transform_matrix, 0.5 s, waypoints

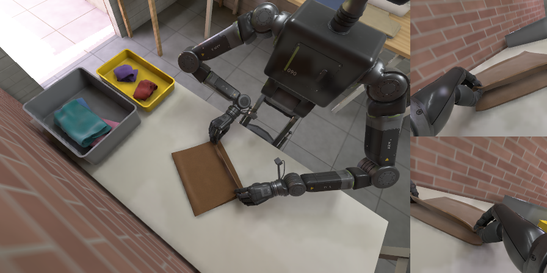R 341 -145 32, 61 20 -77, 77 -36 52, 0, tips 9 47 121, 18 51 124, 3 57 126, -12 46 120, -28 51 109. L 471 67 31, 30 -50 -81, -75 40 -52, 0, tips 15 -49 121, 21 -59 126, 3 -52 124, -12 -49 122, -27 -52 109. Base. Camera 714 -11 892, -38 -20 -90, -60 80 7
right matrix: 0.176 0.773 0.610 0.341 0.911 -0.362 0.196 -0.145 0.372 0.522 -0.768 0.032; gripper: 0.000; thumb: 0.009 0.047 0.121; index: 0.018 0.051 0.124; middle: 0.003 0.057 0.126; ring: -0.012 0.046 0.120; little: -0.028 0.051 0.109
left matrix: -0.584 -0.754 0.301 0.471 -0.770 0.398 -0.498 0.067 0.256 -0.523 -0.813 0.031; gripper: 0.000; thumb: 0.015 -0.049 0.121; index: 0.021 -0.059 0.126; middle: 0.003 -0.052 0.124; ring: -0.012 -0.049 0.122; little: -0.027 -0.052 0.109
base: 0.000 0.000 0.000

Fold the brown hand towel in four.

right matrix: 0.177 0.772 0.611 0.337 0.910 -0.365 0.197 -0.143 0.375 0.521 -0.767 0.032; gripper: 0.015; thumb: 0.017 0.030 0.124; index: 0.022 0.062 0.125; middle: 0.004 0.060 0.125; ring: -0.013 0.064 0.122; little: -0.028 0.062 0.109
left matrix: -0.585 -0.755 0.298 0.466 -0.769 0.398 -0.499 0.071 0.258 -0.522 -0.813 0.031; gripper: 0.016; thumb: 0.015 -0.030 0.125; index: 0.021 -0.060 0.125; middle: 0.004 -0.063 0.126; ring: -0.012 -0.060 0.122; little: -0.028 -0.063 0.109
